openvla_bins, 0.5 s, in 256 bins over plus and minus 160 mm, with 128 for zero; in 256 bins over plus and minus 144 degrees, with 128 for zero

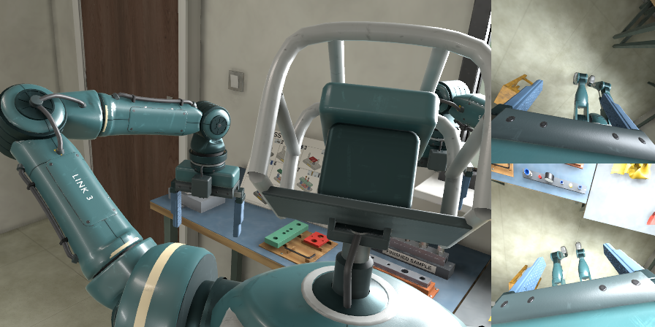R 366 71 953, -5 93 36, 97 13 -21, 110. L -75 118 909, -5 93 36, 97 13 -21, 110. Base. Camera 1597, 5 -93 -36

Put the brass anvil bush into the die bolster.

128 128 128 128 128 128 255 128 128 128 128 128 128 255 184 168 128
